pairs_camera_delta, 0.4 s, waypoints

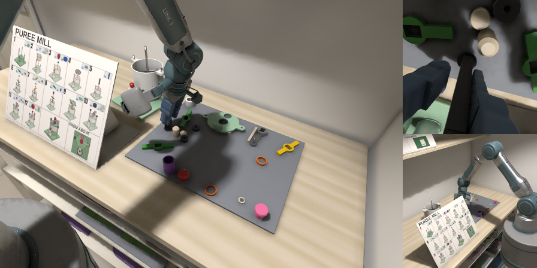R -114 -48 767, -28 61 74, -50 57 -66, 24. Base. Camera 546, 6 -73 -68

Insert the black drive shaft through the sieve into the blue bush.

position x=-1 y=+9 z=+10 rotation rx=+0.1 ry=+0.1 rz=+0.0 | base forward=+1 left=-1 turn_left=+0.0
